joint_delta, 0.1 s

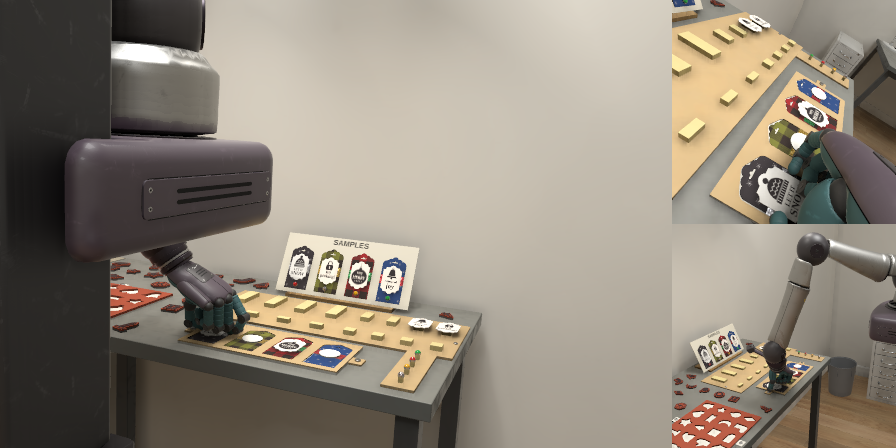R joints -39 76 0 85 130 -48 -7, 474 174 -3, 18 1 -98, 5 -100 -1, 25, tips 16 19 106, 16 74 107, 6 44 72, -10 41 65, -21 39 58. Torso joints 832. Base. Camera -393 -373 348, 92 36 -15, 37 -93 6

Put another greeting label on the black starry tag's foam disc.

R500501500499500500500497t500501501i500499501m500500500r500500500l500500499 B500500500
